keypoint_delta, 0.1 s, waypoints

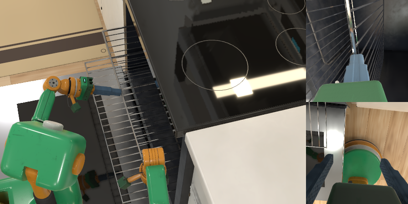R 24 1336 639, 0 100 0, 28 0 -96, 80. L -94 1407 1073, 93 34 14, 33 -94 6, 0. Camera 2036, 2 81 59, 100 -2 0

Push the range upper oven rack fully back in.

R501500501500501499500501499 L529499511501502493501502493
